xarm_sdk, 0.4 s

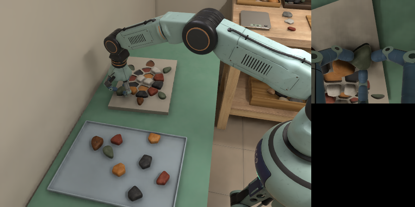R 637 -303 29, 6 -8 -100, 66 -75 10, 34, tips 0 -26 133, 21 12 132, -21 12 132. Base. Camera 388 532 765, 9 -72 -69, -99 -11 -1
arm.set_servo_cartesian([636.6, -303.2, 29.1, 174.4, 0.4, 41.3])
arm.set_gripper_position(204)
arm.move_thumb(0.0, -26.3, 132.5)
arm.move_index(20.9, 11.7, 132.1)
arm.move_middle(-21.5, 12.4, 132.2)
base.move(0.0, 0.0, 0.0)

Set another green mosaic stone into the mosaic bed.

arm.set_servo_cartesian([636.6, -303.3, 20.9, 174.1, 0.0, 41.3])
arm.set_gripper_position(115)
arm.move_thumb(0.0, -20.7, 129.7)
arm.move_index(15.0, 8.2, 127.9)
arm.move_middle(-16.5, 6.4, 128.2)
base.move(0.0, 0.1, 0.0)
